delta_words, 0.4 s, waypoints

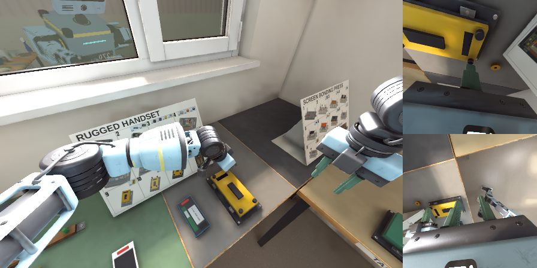R 306 312 187, 0 100 0, 52 0 -85, 40. L 107 476 351, 41 88 24, -52 1 85, 0. Base. Head -3 41. Camera 538, 0 66 75, 100 0 0

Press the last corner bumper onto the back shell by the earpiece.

R right 0 L right 1 down 2 tipnear 2 tipleft 3 B500500500
